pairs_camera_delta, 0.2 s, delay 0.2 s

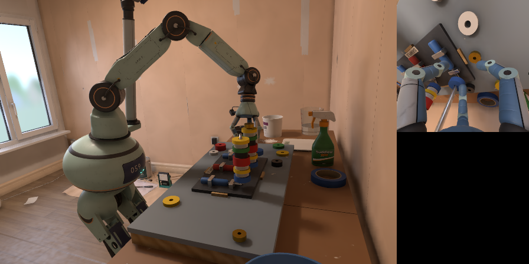R 196 29 1051, -3 100 -3, 99 4 12, 60, tips 0 -38 147, 33 19 147, -33 19 147. Base. Camera 1196, -8 -96 -25

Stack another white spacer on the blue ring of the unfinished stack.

position x=-41 y=-5 z=+65 rotation rx=+12.9 ry=+0.1 rz=-5.1 grip=-7 thumb thumb_x=+0 thumb_y=+2 thumb_z=+0 index index_x=-3 index_y=-2 index_z=+0 middle middle_x=+4 middle_y=-2 middle_z=+0 | base forward=+0 left=+0 turn_left=+0.0
